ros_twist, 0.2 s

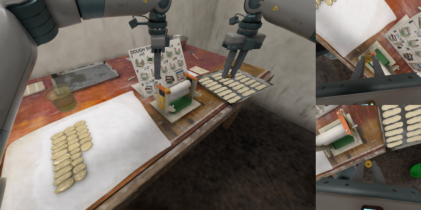R 647 -321 237, 0 1 -100, 9 -100 -1, 26. L 649 -1 240, 0 1 -100, 100 5 0, 25. Base. Head 0 42. Camera 142 -4 516, 74 0 -67, 0 -100 0

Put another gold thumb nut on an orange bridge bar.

right_twist: {linear: {x: -0.002, y: 0.003, z: 0.002}, angular: {x: 0.00, y: 0.00, z: 0.00}}
right_gripper: {position: 0.000}
left_twist: {linear: {x: -0.002, y: 0.003, z: 0.002}, angular: {x: 0.00, y: 0.00, z: 0.00}}
left_gripper: {position: 0.000}
cmd_vel: {linear: {x: 0.005, y: -0.003}, angular: {z: 0.00}}
head: {pan: 0.00, tilt: 0.00}
